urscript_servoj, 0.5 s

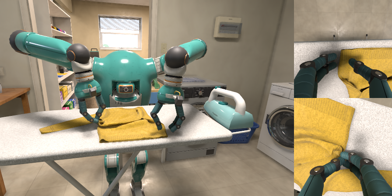R joints 134 71 -98 103 -65 72 -57, 516 -151 917, 0 17 -99, 38 -91 -16, 0, tips 0 -3 144, 12 2 146, -12 5 147. L joints 134 47 -102 69 -60 78 -50, 616 92 912, -1 -9 -100, -7 -99 9, 27, tips 0 22 145, 12 -22 146, -12 -22 146. Torso joints 368. Camera 1115 -94 1165, -94 22 -28, 22 98 2
servoj([2.3350, 1.2360, -1.7101, 1.7958, -1.1372, 1.2626, -0.9964]) # right
rq_move(255) # right
set_thumb([0.000, -0.003, 0.144]) # right
set_index([0.012, 0.002, 0.146]) # right
set_middle([-0.012, 0.005, 0.147]) # right
servoj([2.3358, 0.8248, -1.7771, 1.2024, -1.0540, 1.3606, -0.8691]) # left
rq_move(201) # left
set_thumb([0.000, 0.022, 0.145]) # left
set_index([0.012, -0.022, 0.146]) # left
set_middle([-0.012, -0.022, 0.146]) # left
set_torso([0.368])

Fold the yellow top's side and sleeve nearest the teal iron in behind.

servoj([2.3343, 1.2353, -1.7102, 1.7946, -1.1373, 1.2624, -0.9976]) # right
set_thumb([0.000, 0.020, 0.129]) # right
set_index([0.012, -0.017, 0.134]) # right
set_middle([-0.012, -0.018, 0.134]) # right
servoj([2.3120, 0.8128, -1.7849, 1.2063, -1.0718, 1.3399, -0.8616]) # left
rq_move(207) # left
set_thumb([0.000, 0.021, 0.145]) # left
set_index([0.012, -0.020, 0.147]) # left
set_middle([-0.012, -0.020, 0.147]) # left
